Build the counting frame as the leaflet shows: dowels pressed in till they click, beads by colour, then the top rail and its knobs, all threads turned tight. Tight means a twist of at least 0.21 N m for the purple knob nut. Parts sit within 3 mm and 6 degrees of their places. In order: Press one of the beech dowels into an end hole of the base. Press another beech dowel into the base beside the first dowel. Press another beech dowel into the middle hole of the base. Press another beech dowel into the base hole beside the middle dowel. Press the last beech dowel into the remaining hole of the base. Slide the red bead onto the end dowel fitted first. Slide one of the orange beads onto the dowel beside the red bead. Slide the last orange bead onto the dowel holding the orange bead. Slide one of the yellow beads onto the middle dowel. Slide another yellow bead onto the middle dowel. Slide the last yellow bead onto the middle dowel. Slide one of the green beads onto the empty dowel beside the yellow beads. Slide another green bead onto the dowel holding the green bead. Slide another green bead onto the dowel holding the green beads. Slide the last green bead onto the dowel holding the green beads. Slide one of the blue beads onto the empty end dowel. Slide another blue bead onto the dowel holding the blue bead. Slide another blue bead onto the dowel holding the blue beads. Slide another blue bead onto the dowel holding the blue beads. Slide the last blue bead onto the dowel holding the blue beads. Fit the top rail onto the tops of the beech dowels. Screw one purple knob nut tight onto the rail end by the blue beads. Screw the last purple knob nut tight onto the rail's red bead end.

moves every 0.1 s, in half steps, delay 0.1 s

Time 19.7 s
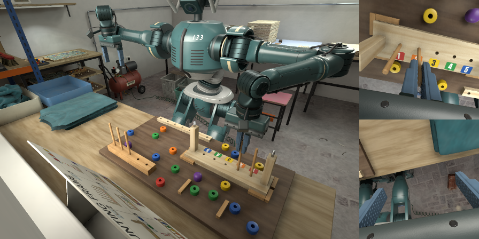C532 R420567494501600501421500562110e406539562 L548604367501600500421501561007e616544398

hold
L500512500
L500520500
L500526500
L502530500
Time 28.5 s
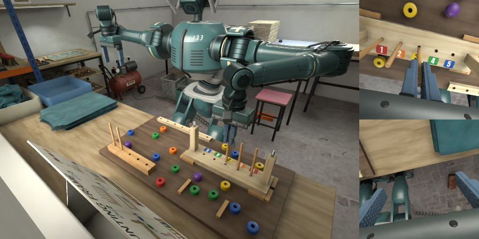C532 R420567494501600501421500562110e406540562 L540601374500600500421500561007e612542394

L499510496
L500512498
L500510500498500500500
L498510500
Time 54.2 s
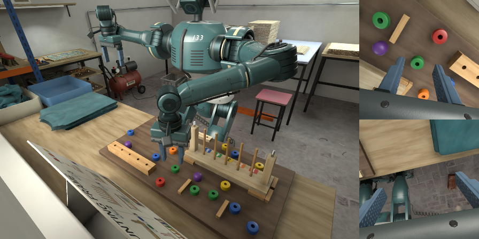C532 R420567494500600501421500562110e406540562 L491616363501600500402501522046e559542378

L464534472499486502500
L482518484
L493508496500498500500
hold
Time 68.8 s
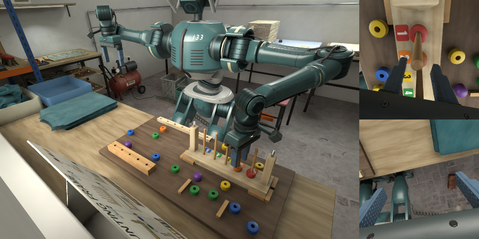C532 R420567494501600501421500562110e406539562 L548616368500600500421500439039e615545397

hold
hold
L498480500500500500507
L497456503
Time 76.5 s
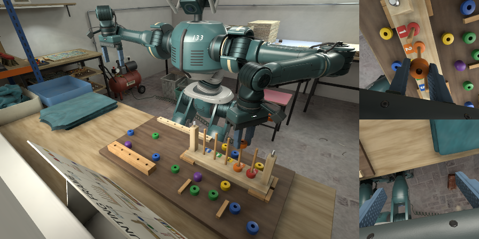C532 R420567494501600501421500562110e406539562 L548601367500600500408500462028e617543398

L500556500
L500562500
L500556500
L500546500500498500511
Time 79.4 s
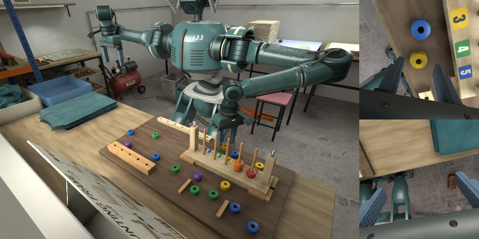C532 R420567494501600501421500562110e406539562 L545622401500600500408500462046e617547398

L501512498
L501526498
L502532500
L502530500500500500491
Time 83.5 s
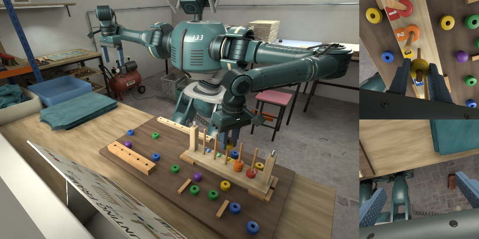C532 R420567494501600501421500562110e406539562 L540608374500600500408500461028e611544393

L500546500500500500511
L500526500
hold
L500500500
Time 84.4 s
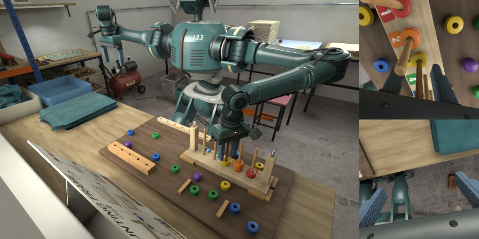C532 R420567494501600501421500562110e406539562 L540613374500600500408501461046e611545393

L506398500500506498500
L515400500500512498500
L527422501500520500500
L539462500500530500500
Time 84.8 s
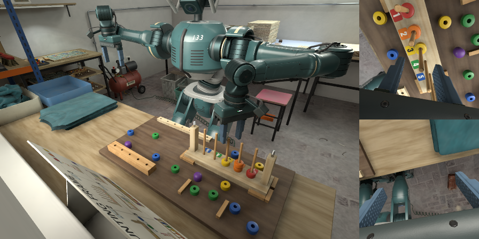C532 R420567494501600501421500562110e406539562 L542593374501600500405501467046e614542396

L549502498502538500500
L559536497502544500500
L568558499500550500500
L570570499500554498500
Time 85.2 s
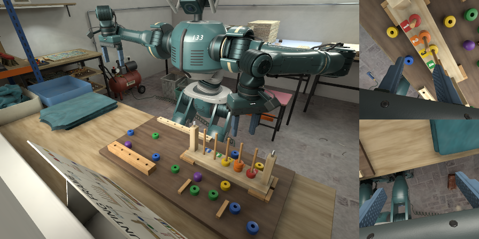C532 R420567494501600501421500562110e406539562 L553595374500600501400500496046e623547405

Re500498500 L567576497500554500500e540528552
L557584498500546500500e532526545
L545588499500536500500
L527576499500522500500
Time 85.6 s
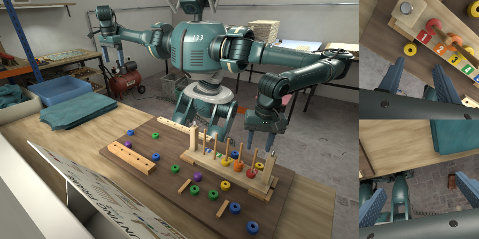C532 R420567494501600501421500562110e406539562 L567612373500600501405500531046e630551414

L513554501500510500500
L502528501
hold
L500500500
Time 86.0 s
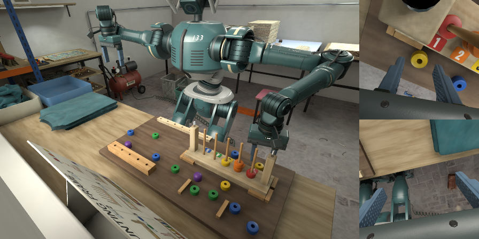C532 R420567494501600501421500562110e406539562 L569622374501600501408500538046e630551414

hold
L500502500
L500514500
L500528498
L500532498498500500500
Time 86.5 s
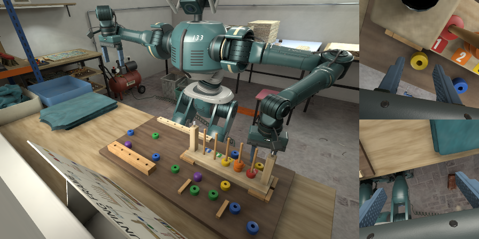C532 R420567494501600501421500562110e406539562 L569625374501600501408500538046e630551413

L500528500498500500491
L500518502
L500510500
hold
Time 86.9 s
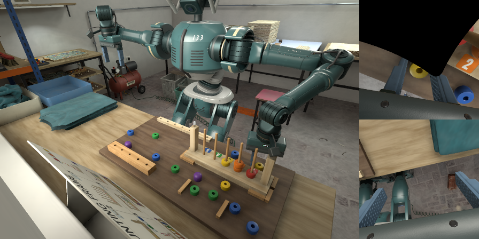C532 R420567494501600501421500562110e406539562 L569630374501600500408501538037e629551412

hold
L500500500500500500488
hold
hold
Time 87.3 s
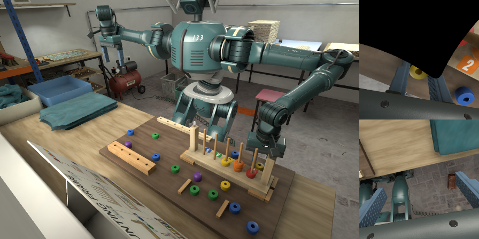C532 R420567494501600501421500562110e406539562 L569630373501600500408501538028e629551412

hold
L500500500500500500496
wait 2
L500482500
L498458500500498500500
L490430501500492500500
L478412502500482500500
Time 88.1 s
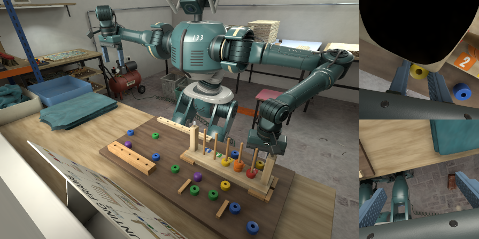C532 R420567494501600501421500562110e406539562 L569624374500600500407500537028e630551414

L463406501500472500500
L451410500502464500500
L440420501502456500500
L436430502500452500500
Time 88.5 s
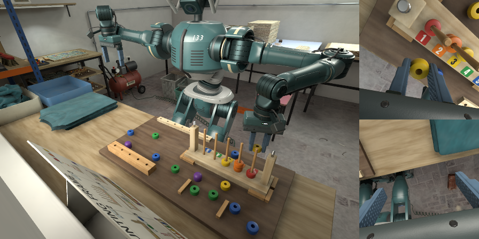C532 R420567494501600501421500562110e406539562 L560604373500600500401500515028e626548407

L433438503500448500500
L432446501500448500500e448466451
L438464499500452500500e452466458
L449484501500460500500e461474469
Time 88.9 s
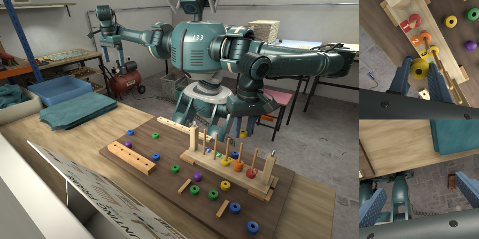C532 R420567494501600501421500562110e406539562 L546592374501600500402501479028e615542397

L465508501500472502500
L482520501500486502500
L494518500500494500500
hold
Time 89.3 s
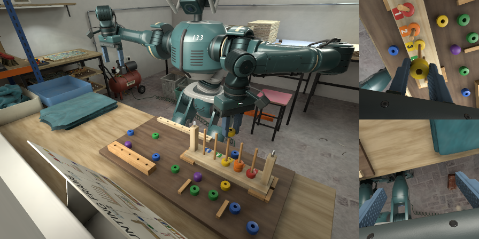C532 R420567494501600501421500562110e406539562 L540593374500600500408501462028e612541394

hold
hold
L500508502
L500518502
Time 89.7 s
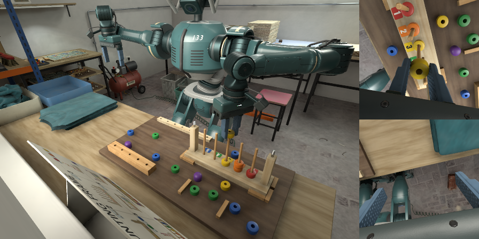C532 R420567494501600501421500562110e406539562 L540594374501600500408501461028e612541394

L500526502
L500530500
L500536500
L500544500
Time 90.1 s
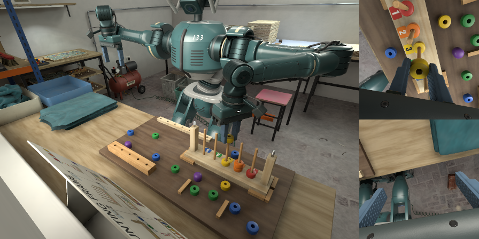C532 R420567494501600501421500562110e406539562 L540599374501600500408501461028e612542394

L500556500
L500564500
L500558500
L500546500500500502511
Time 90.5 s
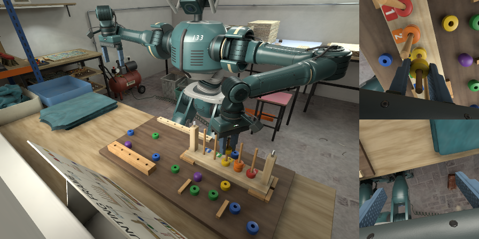C532 R420567494501600501421500562110e406539562 L540613374501600500408501462028e611544393

L502526500
hold
L500500500
hold
hold
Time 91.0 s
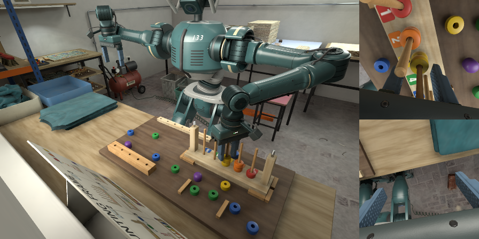C532 R420567494501600501421500562110e406539562 L540616374500600500408500462039e611545393

hold
L500480500500500500507
L500456500500498498500
L499430496500492498500
L498414492500482500500e505478505
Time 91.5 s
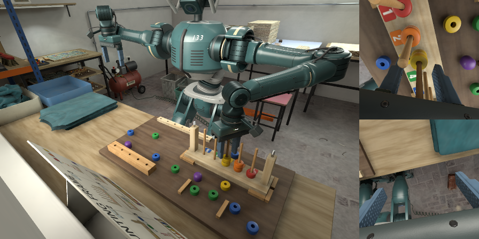C532 R420567494501600501421500562110e406539562 L540610374501600500408501460046e611544393

L498416486500468500500
L498430482500456500500
L496454476500442500500
L495474470500430500500
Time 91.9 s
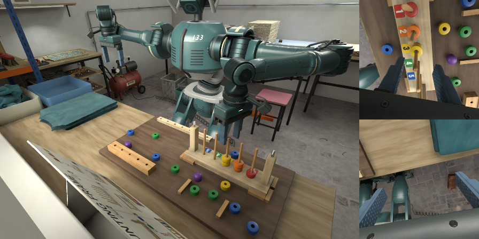C532 R420567494501600501421500562110e406539562 L539594371500600500422500438046e610540393

L494496468500426500500
L494510468500424500500
L494518468500424500500
L494522468500424500500e485494491
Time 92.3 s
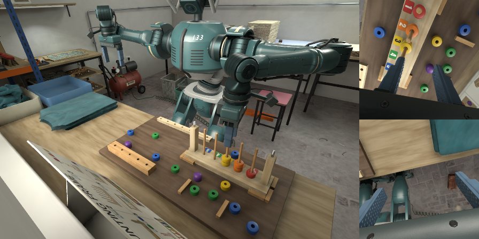C532 R420567494501600501421500562110e406539562 L538593365500600500459500409046e608540392

L492528469500426500500
L493534471500428500500
L495552472500432500500
L496566474500440500500
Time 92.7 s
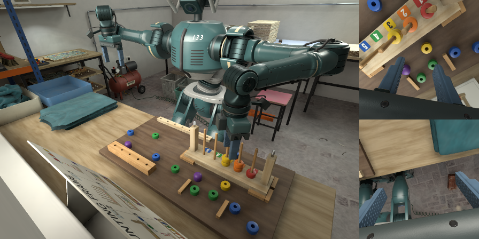C532 R420567494501600501421500562110e406539562 L537600358500600500519500402046e604540389

L495582481500452500500
L497588486498466500500
L498574492498482500500
L500552498e486506493
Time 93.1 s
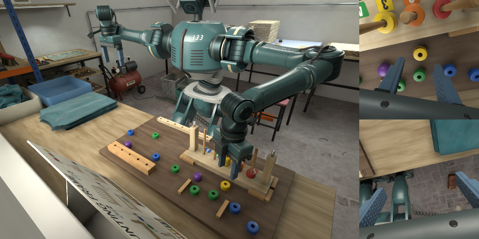C532 R420567494501600501421500562110e406539562 L536617354501600500549500413046e600544387

L500526500500498500500
L500508500
hold
hold
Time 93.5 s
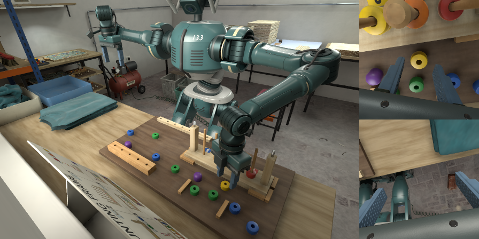C532 R420567494501600501421500562110e406539562 L536622354501600500550500414046e599544386

L500514500
L502528500
L502532500
L500528500498500500491
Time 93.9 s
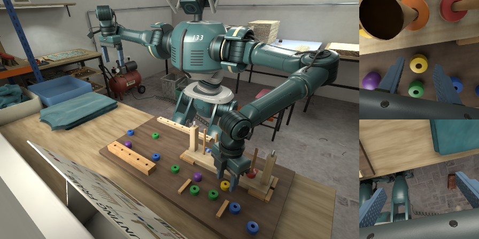C532 R420567494501600501421500562110e406539562 L536626353501600500550500413046e599545386

L500520500
L500510500
L500504500
hold
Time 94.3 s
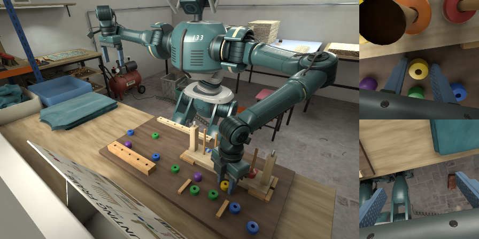C532 R420567494501600501421500562110e406539562 L536630354501600499550499413037e598546385

L500500500500500500488
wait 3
L500500500500500500495
hold
hold
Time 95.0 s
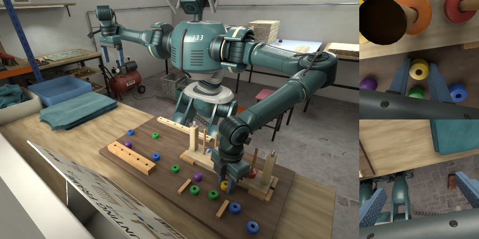C532 R420567494501600501421500562110e406539562 L536630354501600499550499413028e598546385

L500482500
L500462500500502500500
L500434502
L501412504500504500500
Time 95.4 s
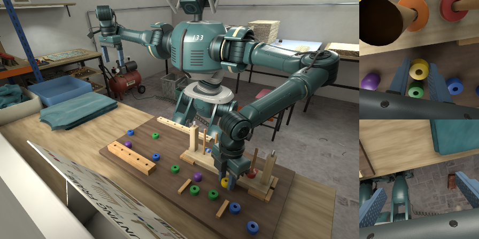C532 R420567494501600501421500562110e406539562 L536622354500600499549499413028e600544386

L502396510502510500500
L504392517502516500500
L505406528500524498500
L507426535500532498500e520480514
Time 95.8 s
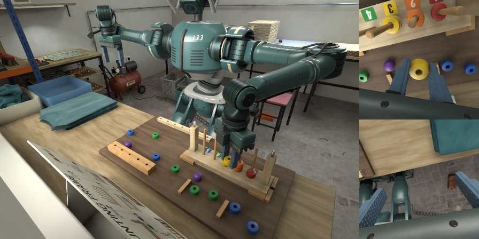C532 R420567494501600501421500562110e406539562 L537602356500600499542499409028e604541389

L507454544502540500500
L508476549502548500500
L509492553500550500500
L509498551500548500500
